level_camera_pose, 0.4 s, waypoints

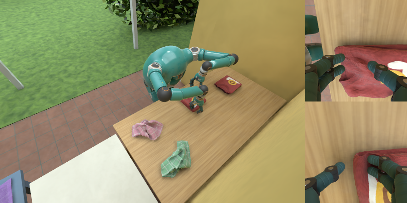R 372 939 713, 2 100 1, -58 0 81, 39, tips 0 -29 145, 12 28 146, -12 28 147. L 389 877 919, -15 99 5, 57 13 -82, 40, tips 0 29 145, 12 -28 147, -12 -28 147. Base. Camera 1763, 2 76 65, 100 -2 0
R593735428502600501442500581039t500500500i500500500m500500500 L597719480485599505557513418040t500500500i500500500m500500500 B500500500

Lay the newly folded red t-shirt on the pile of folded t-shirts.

R593735428502600501442501581039i500502501m500499500 L615720455494600497558501419040
